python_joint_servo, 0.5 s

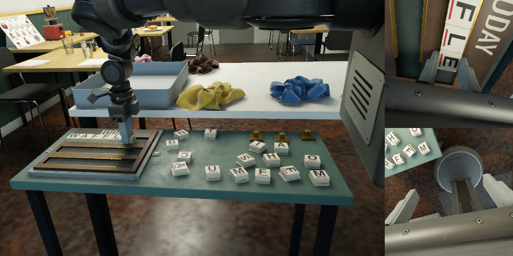R joints 122 -6 -85 118 -75 28 -141, 315 42 330, 0 0 -100, 0 -100 0, 110. L joints 86 64 -121 55 -60 17 2, 452 691 34, 0 0 -100, 99 11 0, 33. Torso joints 693. Base. Camera -294 274 437, 87 24 -42, 25 -97 -5
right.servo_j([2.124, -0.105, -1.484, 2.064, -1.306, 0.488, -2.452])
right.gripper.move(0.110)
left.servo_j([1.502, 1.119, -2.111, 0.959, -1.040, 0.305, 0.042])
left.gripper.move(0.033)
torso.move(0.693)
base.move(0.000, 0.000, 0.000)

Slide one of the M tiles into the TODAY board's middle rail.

right.servo_j([2.124, -0.105, -1.484, 2.065, -1.306, 0.488, -2.451])
left.servo_j([1.522, 1.127, -2.110, 0.974, -1.058, 0.296, 0.040])
left.gripper.move(0.044)
